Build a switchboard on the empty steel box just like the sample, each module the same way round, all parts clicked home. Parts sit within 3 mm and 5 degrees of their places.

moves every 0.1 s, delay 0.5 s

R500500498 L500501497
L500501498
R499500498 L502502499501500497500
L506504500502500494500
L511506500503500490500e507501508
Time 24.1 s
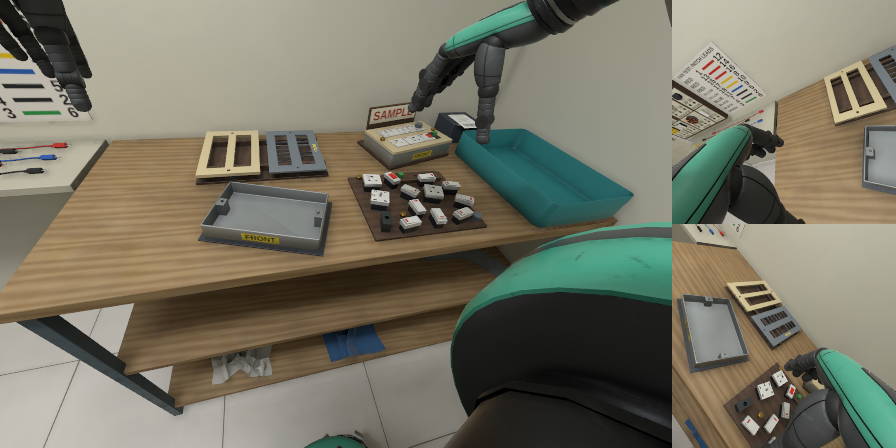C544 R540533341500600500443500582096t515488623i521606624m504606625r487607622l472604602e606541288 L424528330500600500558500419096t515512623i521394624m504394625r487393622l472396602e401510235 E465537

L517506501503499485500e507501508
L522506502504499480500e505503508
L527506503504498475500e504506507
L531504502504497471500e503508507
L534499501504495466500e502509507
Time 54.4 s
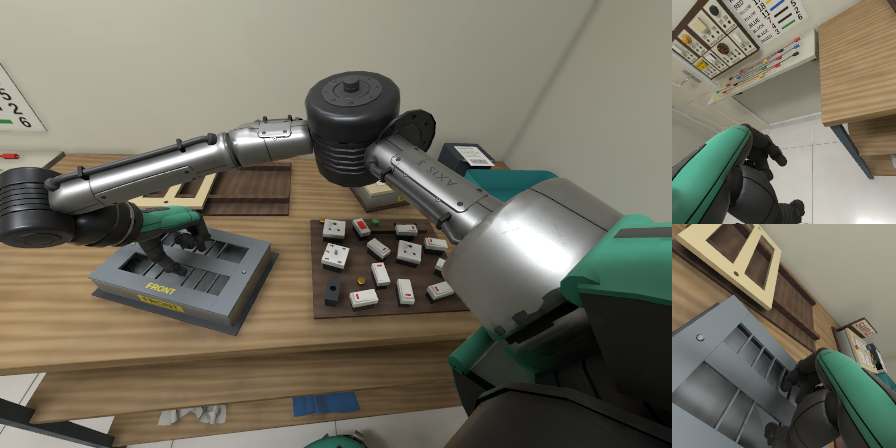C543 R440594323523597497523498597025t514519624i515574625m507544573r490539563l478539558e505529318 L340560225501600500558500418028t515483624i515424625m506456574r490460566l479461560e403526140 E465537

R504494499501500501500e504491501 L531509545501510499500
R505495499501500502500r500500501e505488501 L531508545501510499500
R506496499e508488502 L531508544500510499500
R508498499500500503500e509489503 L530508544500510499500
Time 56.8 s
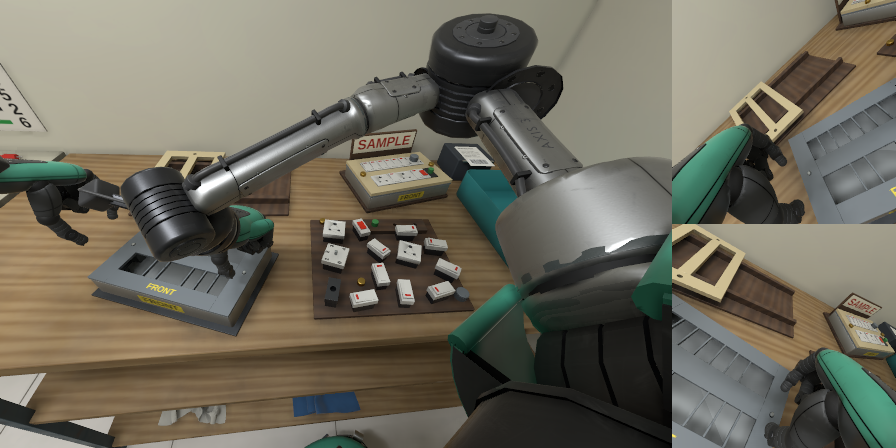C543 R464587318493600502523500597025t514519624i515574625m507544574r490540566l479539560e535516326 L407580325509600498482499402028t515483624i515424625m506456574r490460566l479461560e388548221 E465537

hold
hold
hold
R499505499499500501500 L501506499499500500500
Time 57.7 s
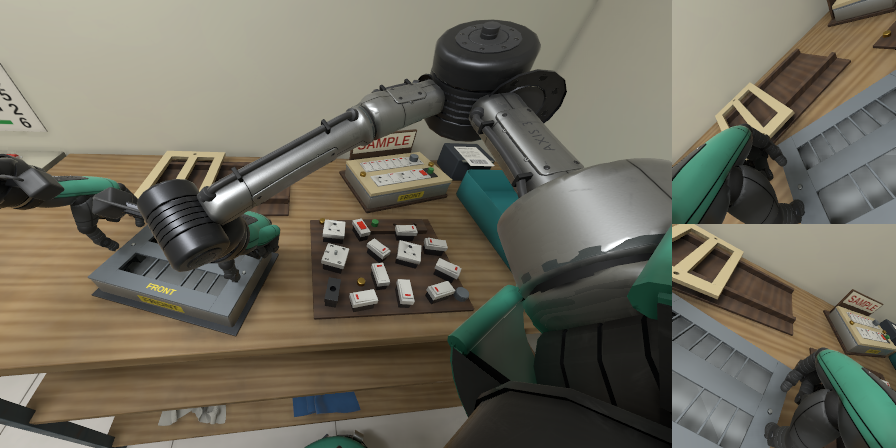C543 R465589318491600503523499597025t514519624i515574625m507544574r490540566l479539560e537518327 L410590330509600498478500402028t515483624i515424625m506456574r490460566l479461560e391551225 E465537

R500513500
Ri501499500 Lt500502501
R500513501t501499501 Lt501502501i500500501
Rt501503500i501495499m500500499
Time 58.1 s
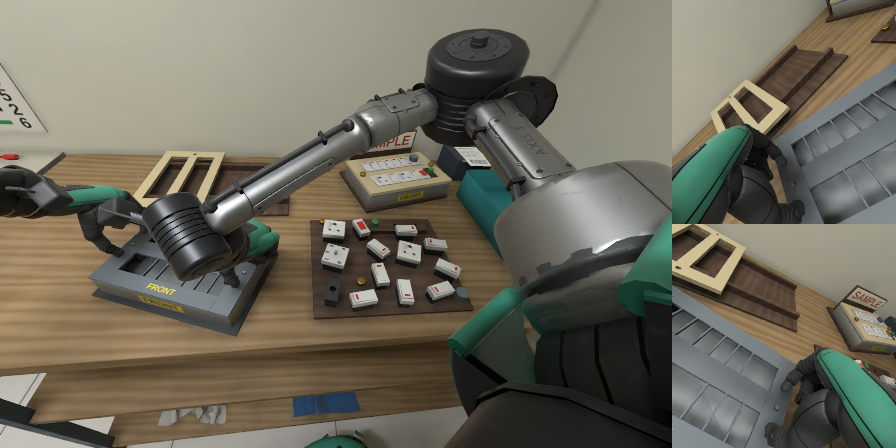C543 R464593318490599503523499597025t514519624i515574625m507544574r490540566l479539560e536519328 L410593330509600498478500402028t515483624i515424625m506456574r490460566l479461560e391553225 E465537

R500512501t501506500i501491499r500501499l500500499 L499512500t501506501i500496501
R500505502t501503500i501494500 L499506500t501506501i500495501
R500496502t500497500i500500501e501494499 L499497500t501507501i500494500
R500483502t500493500i500505500m500500501r500500501l500500501e504489498 L500484500t501508501i500493500
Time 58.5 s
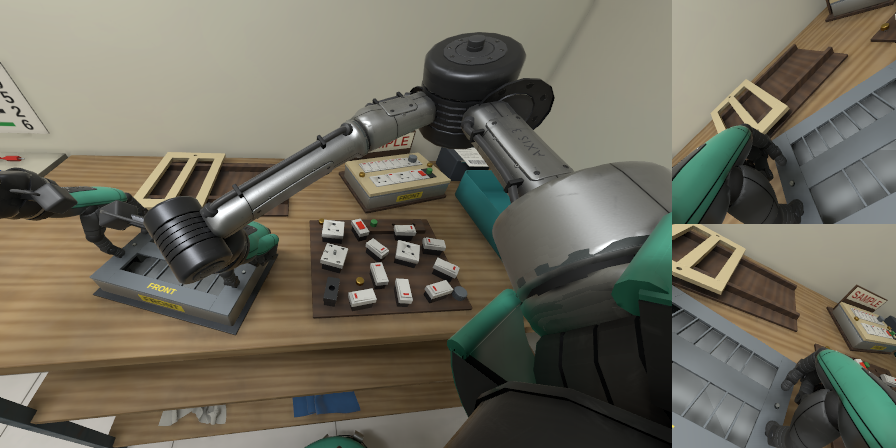C543 R464593318489599504523499597024t515521624i515576625m507544574r490540566l479539560e535520329 L410594330508600498478500402028t514482624i515423625m506456574r490460566l479461560e391553226 E465537

R500471500t500492501e506484497 L500471500t500504500
R501471499 L501469499t500499499i500500499
R501480498 L501479498t500497499i500502500
R500490500t500499500 L501491500
L500497501i500501500
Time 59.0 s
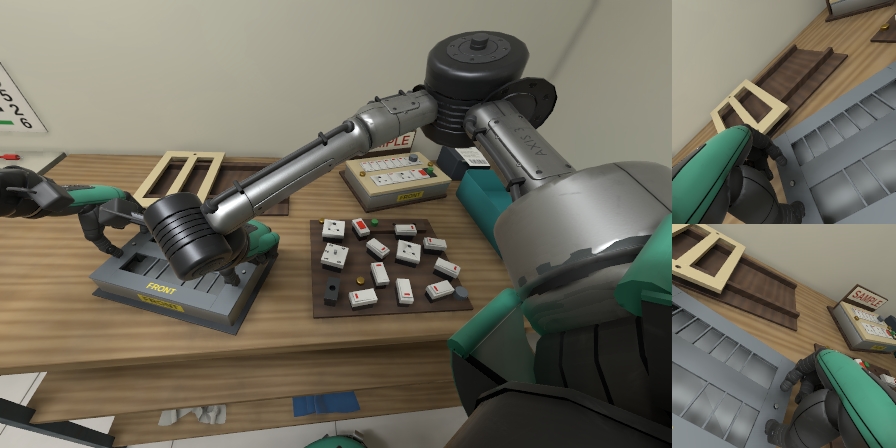C543 R465592317490600502523500597023t515520624i515574626m507544574r490541565l479539559e537518327 L410593329509600497478499402035t515488625i515420626m506457574r490460566l479461560e391552224 E465537

Li500501500
hold
hold
Rt500497500i500504501m499499504
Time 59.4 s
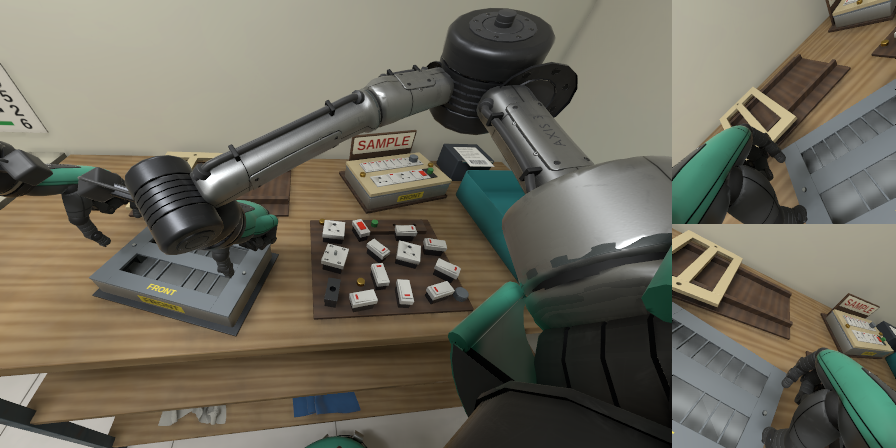C543 R465583318490599502523500597033t515514625i515580625m507544574r490541566l479540560e538515327 L410583330509600498478500402036t515488624i515418625m506457574r490460566l479461560e390549226 E465537

Rt500490501i503513502m499504522
Rt500481500i505517501m498528543
Rt500479499i506520498m499552544
Rt500484497i506513497m498552526
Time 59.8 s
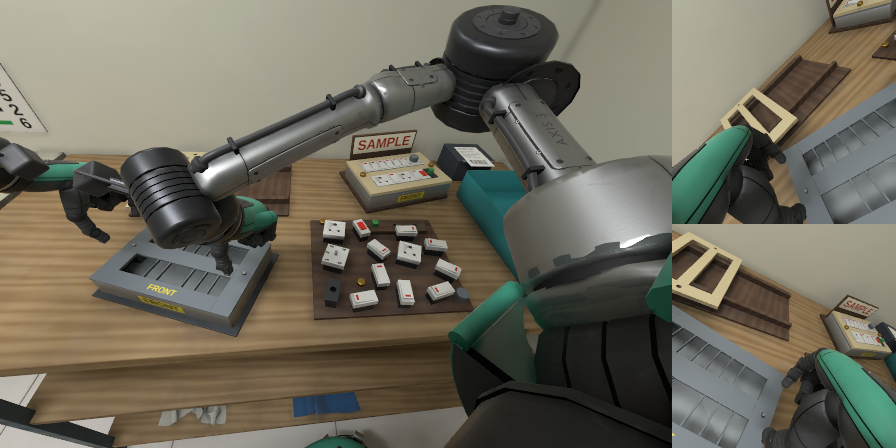C543 R465582318490599502523500597033t515513625i515580625m507544574r490541566l479540560e538514326 L410583329509600497478499402034t515487624i515420625m506457574r490460566l479461560e390549225 E465537

Rt500492498m503537507
Rm502517500
hold
hold
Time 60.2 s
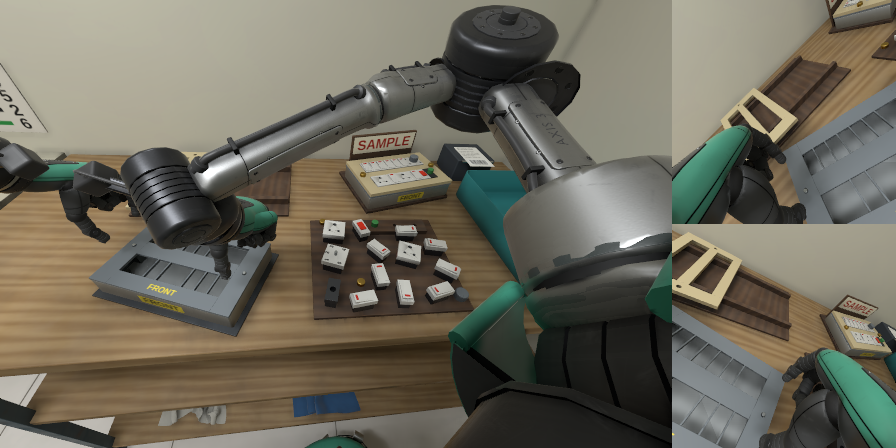C543 R465582318490599502523500597062t515499625i519595627m504557610r490541566l479540560e538514326 L410583329509600497478499402034t515487624i515420626m506457574r490460566l479461560e390549225 E465537

R505500503500497500500t500504501i500499500m500495500 L500494500
R511500507500493499500t500509502i500493500m500489500 L499489499
R520500512500489499500t500513501i500492499m500488500 L499487497500499500500
R526500517500485500500t500513500m500488500 L497489495
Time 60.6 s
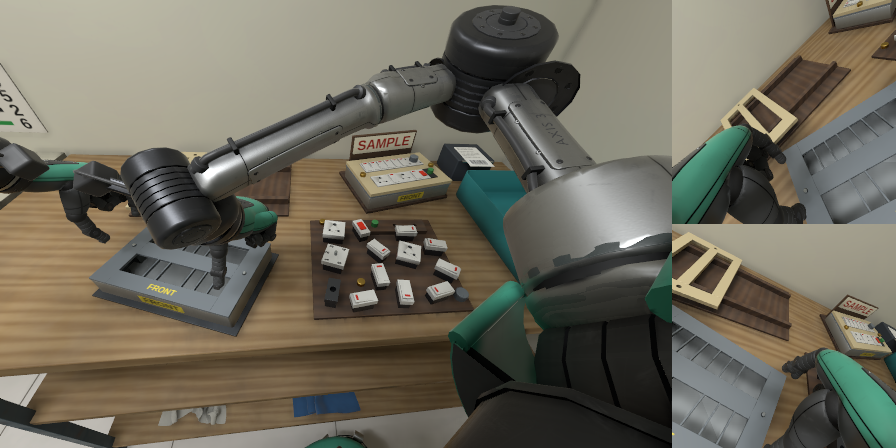C543 R465582318490599502523500597096t515488623i523602626m506604625r490541566l479540560e538514326 L410583329509600497478499402034t515487624i515420626m506457574r490460566l479461560e390549225 E465537

R532501521500482499500t500511500i501493499m500488500 L495492492500498500500
R535501522501480499500t500511500i500489500m500488500 L492495488500497500500
R535501522501480499500t500507500i500495500m500498500 L487496480500495501500
R535500521501480499500t501523498i499489500m500491499r500500498l500500498 L481495472500494501500e487496471
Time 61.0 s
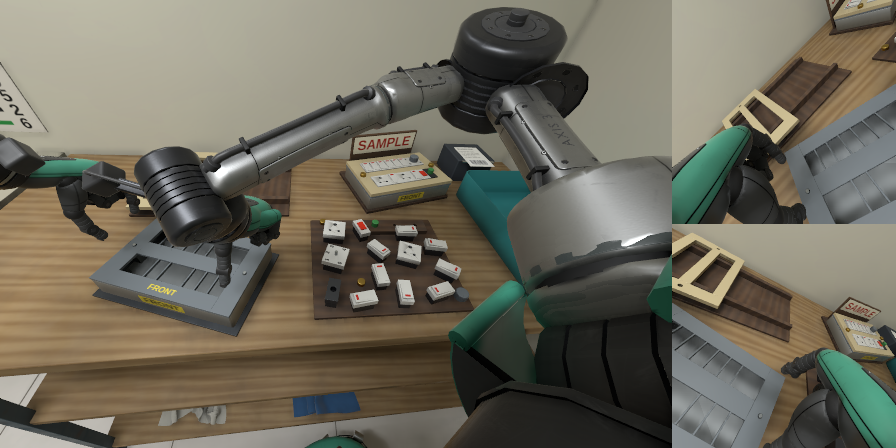C543 R467582320491600502517500599088t515494624i523596627m506598625r490541566l479540560e546515327 L410580329509600498478500402034t515487624i515420626m506457574r490460566l479461560e390547225 E465537

R536500519501479499500t500502500i500497500m500498500r500499500l500499500 L475493463500492501500e485494462
R536501517501479499500t500508499i500494499m500493499r500500499l501500500 L471493457499491501500e486493455
R536500515501479499500t499492501i501501500m500501501r500500501 L469492454499490501500
R537500513501479499500t500495500 L468491454499489500500
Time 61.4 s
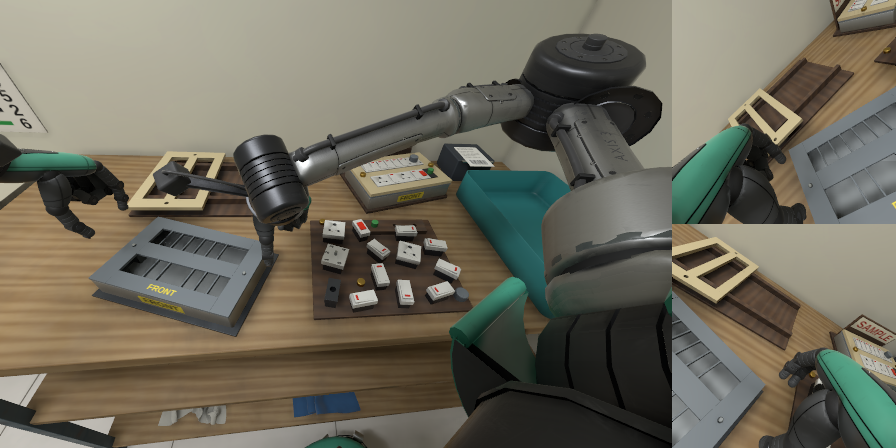C543 R479582327492600500494500600064t515507625i524587625m506585625r490541566l479540560e565518324 L408577326509600498481500402034t515487624i515420626m506457574r490460566l479461560e388547222 E465537

R538501510501479499500 L468492454499489500500
R538501508501479499500t500498500i500501500m500501500e528531454 L468492453499490501500
R538501505501479499500e523528455 L468492453499490501500
R538500502501479499500e517524458 L469492454499489501500
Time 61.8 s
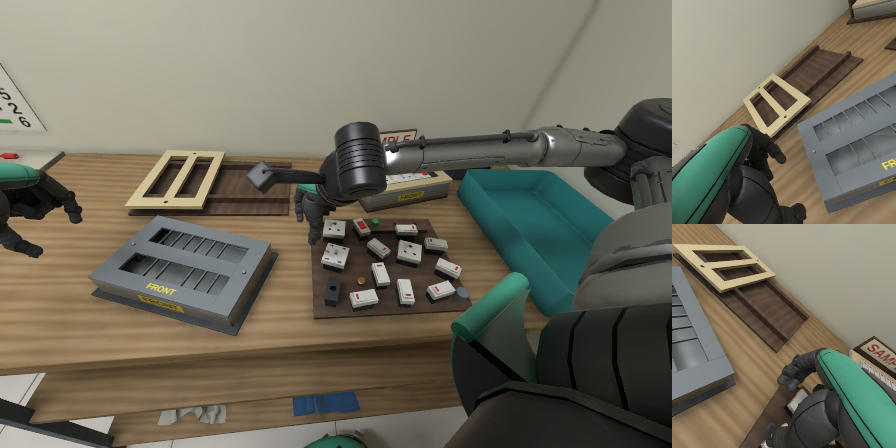C543 R494582335493600499465499594046t515518624i523579625m506579625r490540566l479539559e591529312 L399574312507600499492499400034t515487624i515420626m506457574r490460566l479461560e383544207 E465537

R540501500501479499500 L469492454499489501500
R539501498501479499500 L468492454499490501500
R540502496501479498500 L468492454499490501500
R538501496501480498500e503512476 L468492454499490501500
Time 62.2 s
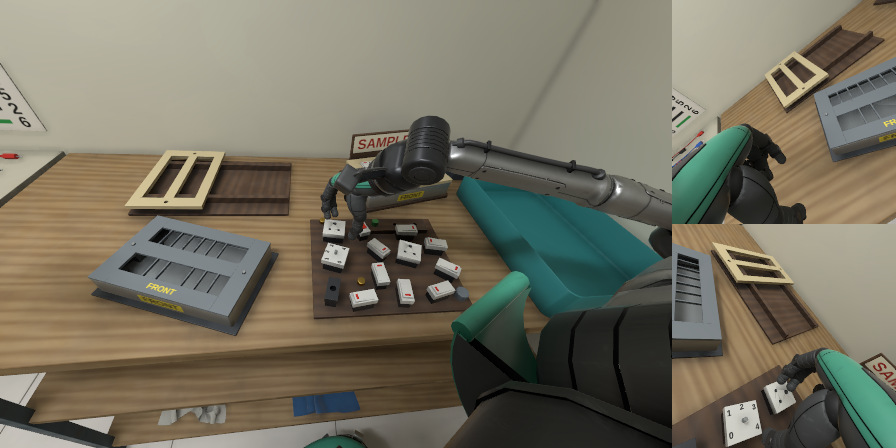C543 R511583340495600498437498577052t515513624i524580625m506580626r490540566l479539559e609544289 L384571291506600500509499400034t515487624i515420626m506457574r490460566l479461560e382540182 E465537

R534501497501482499500e501512481 L468492454499489501500
R529503497501484499500e501509485 L468492454500489501500
R524509498501487499500e500505490 L469492454500490501500
R518515498500491499500e500504492 L469493454499490501500
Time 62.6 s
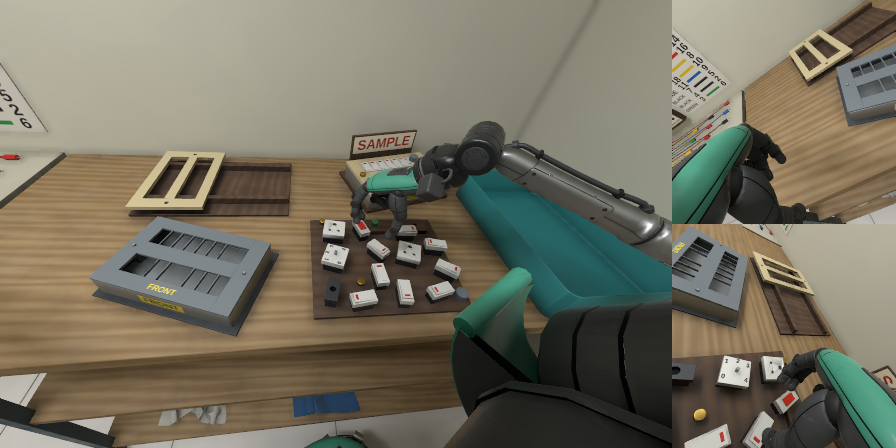C543 R527584340497600499417498556052t515513625i524581625m506580626r490540566l479539559e613551274 L371568272505600500524499403034t515487624i515420626m506457574r490460566l479461560e386536164 E465537

R510517499500495499500 L468492455499489501500
R504516499 L469492455499489501500
R501510500500499499500 L472493459499491501500
L476494465499492501500
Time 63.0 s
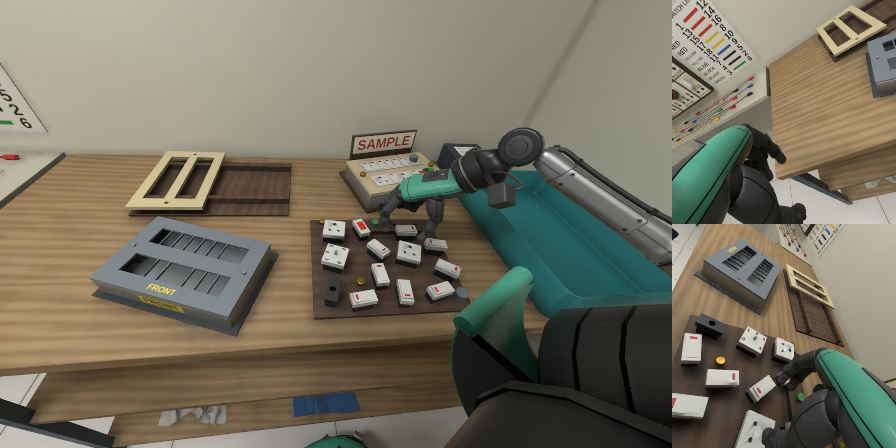C543 R541585338498600500406498534052t515513625i524581625m506580626r490540566l479539559e614555266 L358564253503600501539500408034t515487624i515420626m506457574r490460566l479461560e394530150 E465537

L483496475500494501500e507500493
L488497484500496501500
L494498493
L498499497
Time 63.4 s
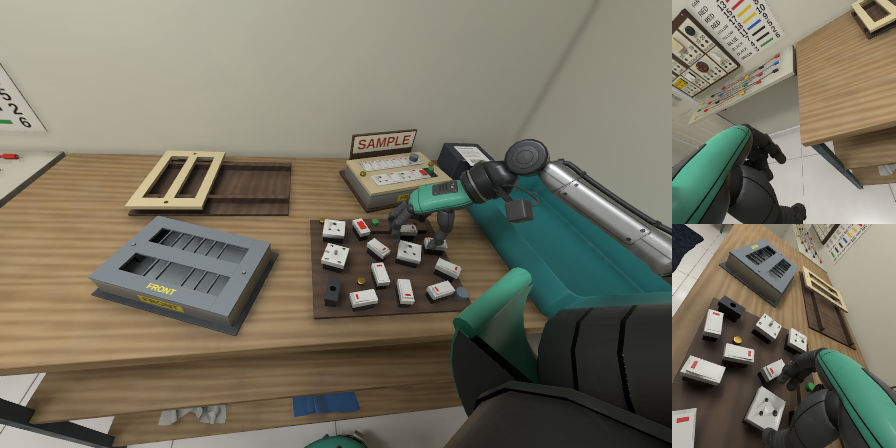C543 R544590337499600500404499528052t515513625i524581625m506580626r490540566l479539559e614555264 L347561236502600501550500414034t515487624i515420626m506457574r490460566l479461560e400527143 E465537

hold
hold
R500508499
R500516498499500500500
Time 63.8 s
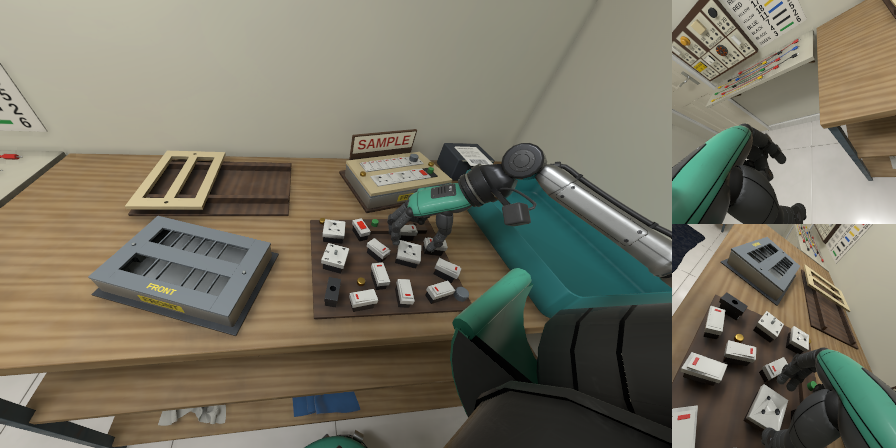C543 R545591338499600500404499527052t515513625i524581625m506580626r490540566l479539559e614555265 L339559224500600501558500419034t515487624i515420626m506457574r490460566l479461560e403526139 E465537

R500518499
R500513500e499503499
R500508500
R500504500
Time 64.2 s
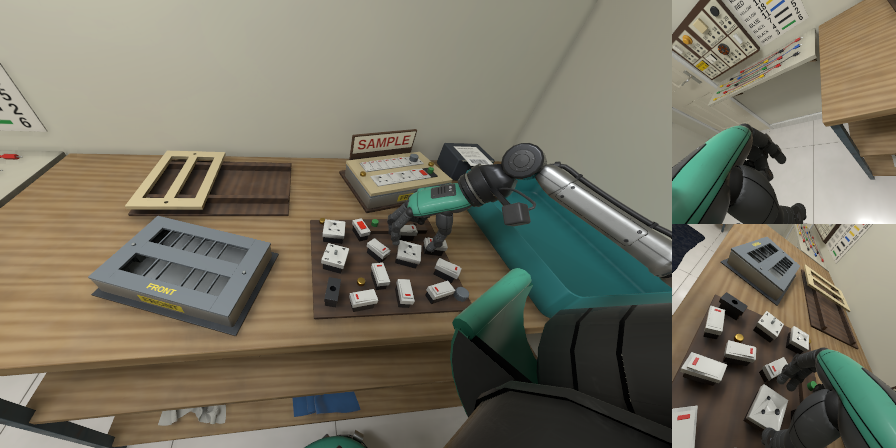C543 R544591338499600500404499527052t515513625i524581625m506580626r490540566l479539559e614555265 L339559224500600500558500419034t515487624i515420626m506457574r490460566l479461560e404526139 E465537

hold
L500500500
hold
hold
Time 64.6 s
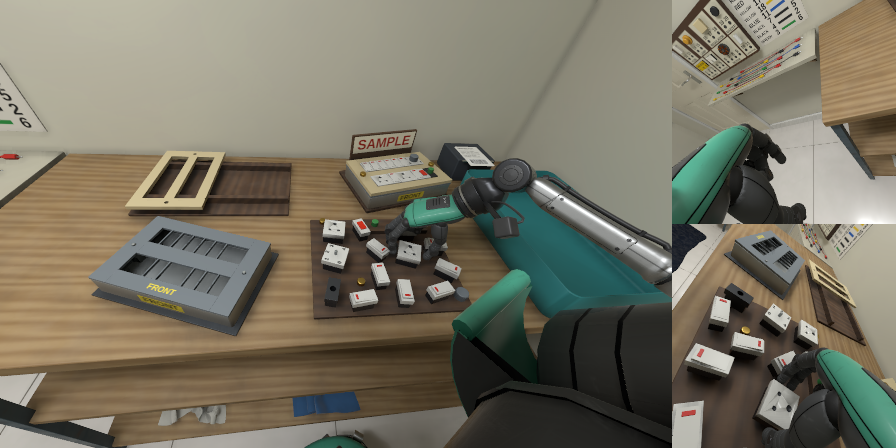C543 R544598337499600499404499527052t515513625i524581625m506580626r490540566l479539559e614556264 L339559224500600500558500419034t515487624i515420626m506457574r490460566l479461560e404526139 E465537

Rt500505500i500495500m500495500
hold
Rt500505500i500495500m500495500
Rt500505500i500495500m500495500
Rt500503500i500499500m500498500
Rt500507499i499498500m500497499r500500498l500500499
Rt501512498i499496499m500495498r500500497l500500497
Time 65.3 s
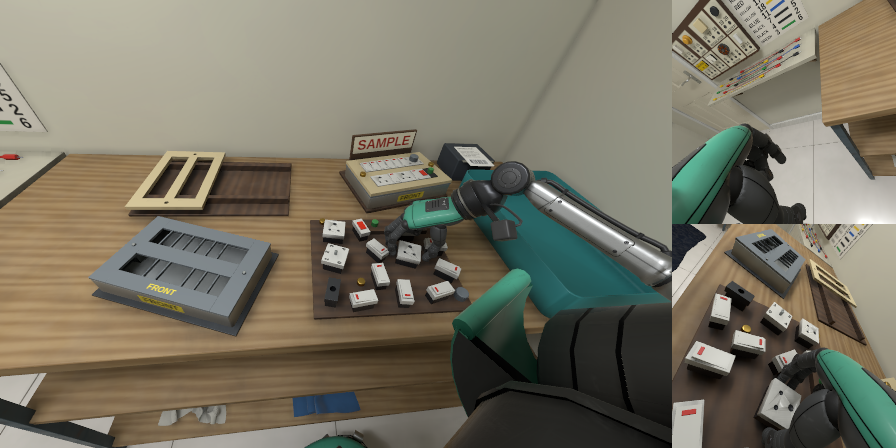C543 R544599337499600499404499527050t515514625i524580625m506580626r490540566l479539559e614556264 L339560224500600500558500419034t515487624i515420626m506457574r490460566l479461560e404526139 E465537

Ri499495499
R500496500t501512498i500493499m500493498r500500497l500500497
R500488500t500512498r500500497
R500479500l501501498
R500471500r500500497l501501498e500499504
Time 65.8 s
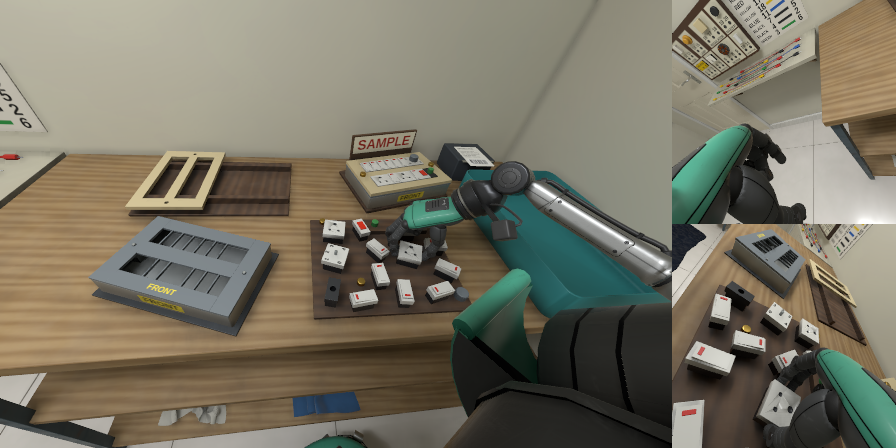C543 R544599337499600499404499527043t515518625i524576626m506575626r490540565l479539559e614556264 L339559224500600500558500419034t515487624i515420626m506457574r490460566l479461560e404526139 E465537

R498469500e500499506
R495473500t501512498r500501497l500500498e499498510
R489480501
R482487502l500500498
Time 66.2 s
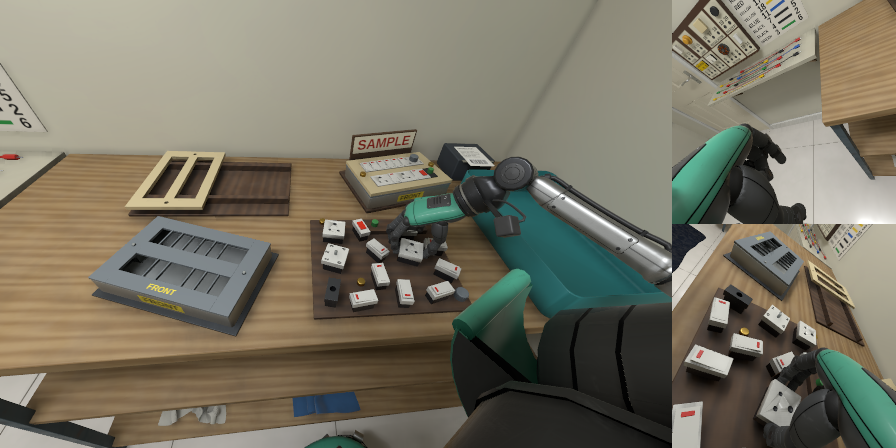C543 R544594337499600500404499527041t515518624i524575625m506575625r490540561l479540555e614555264 L339559224500600500558500419034t515487624i515420626m506457574r490460566l479461560e403526139 E465537

R474492502r499501498l500501498
R467497502
R459498503500499500500
R451499504r500502499l500501500
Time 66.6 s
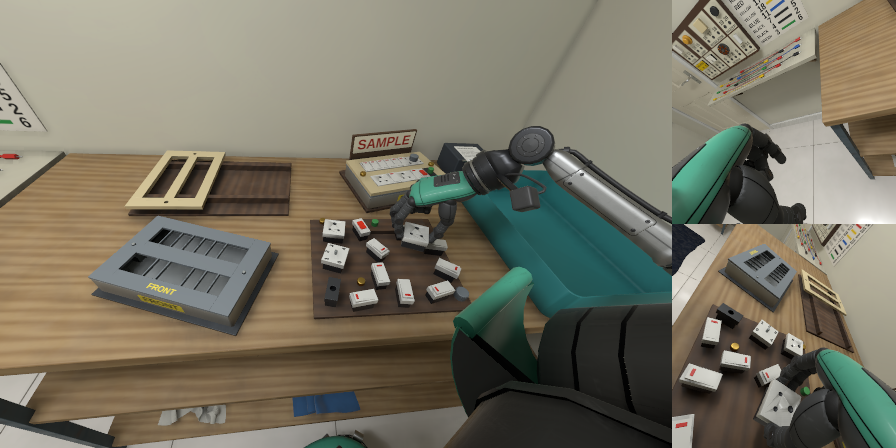C543 R543584337499600500404499527041t515518624i524575625m506575625r491541558l479540553e614554266 L339559224500600500558500419034t515487624i515420626m506457574r490460566l479461560e404526139 E465537

R445499505
R443499505
R444498505
R444498503500499500500
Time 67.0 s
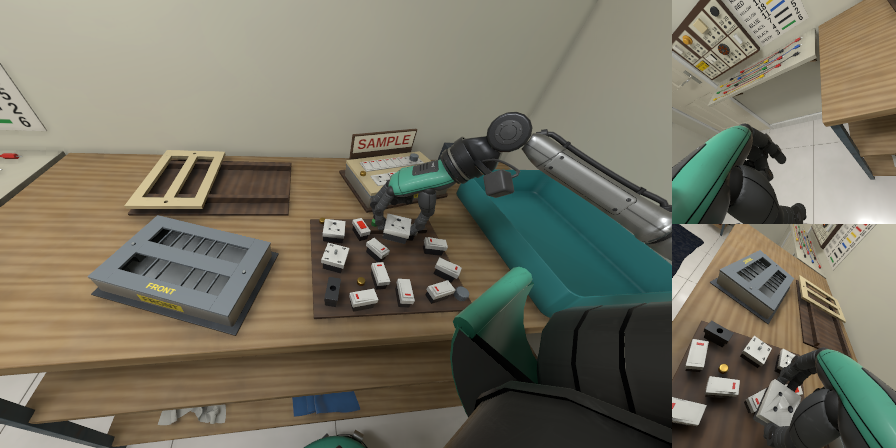C543 R529581338500600499404500527041t515518624i524575625m506575625r490542556l478541551e612549278 L339559224500600500558500419034t515487624i515420626m506457574r490460566l479461560e404526139 E465537

R444498501
R443499499e461471538 Le500500500
R444498497501500501500e458472534
R444497494e456472529
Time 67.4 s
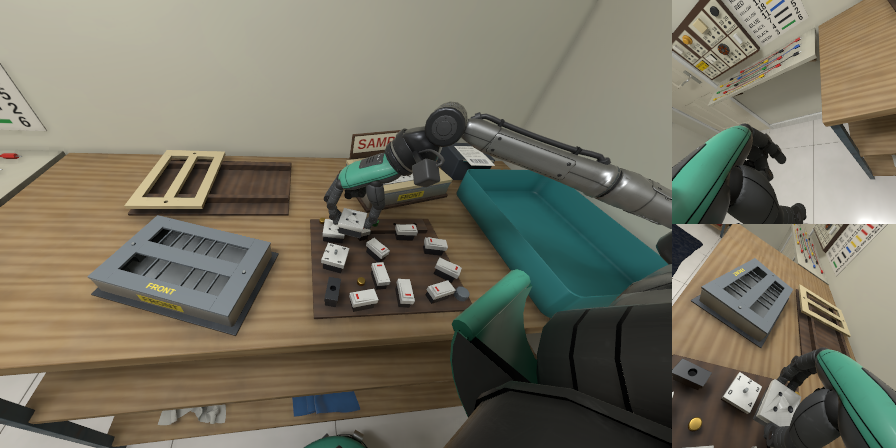C543 R509581340500600499403500526041t515518624i524575625m506575625r490543556l478542551e607540293 L339559224500600500558500419034t515487624i515420626m506457574r490460566l479461560e404526139 E465537

R445498489501499501500e453476525
R445498487
R446498485
R447497482501500501500
